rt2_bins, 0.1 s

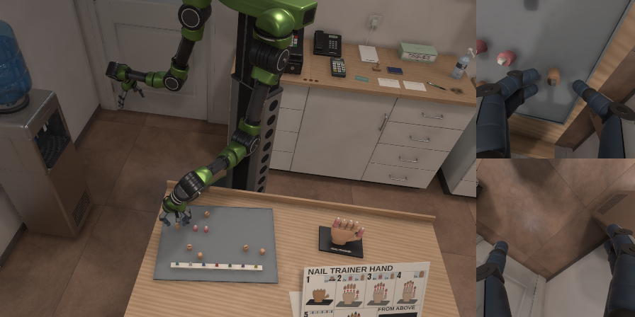R 248 -611 863, 0 0 -100, 100 0 0, 126, tips 0 -75 146, 12 74 147, -12 74 147. L 586 261 917, -1 0 -100, 86 -51 0, 45, tips 0 32 146, 12 -31 146, -12 -31 146. Base. Camera 1062 1015 2182, -52 -48 -71, -72 69 6

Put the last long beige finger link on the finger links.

0 128 128 128 128 128 128 0 128 128 128 128 128 128 128 128 128 128 128 125 128 128 128 207 128 126 128 128 130 128 128 130 128 128 128 128
